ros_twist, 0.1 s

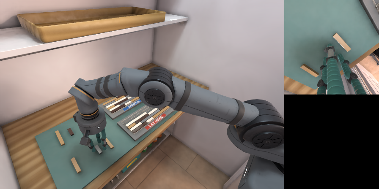R 632 332 39, -1 0 -100, -5 -100 0, 38. Camera 256 472 612, 54 -58 -61, -71 -70 4

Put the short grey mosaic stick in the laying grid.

twist: {linear: {x: -0.001, y: -0.003, z: -0.027}, angular: {x: -0.02, y: -0.07, z: -0.03}}
gripper: {position: 0.019}
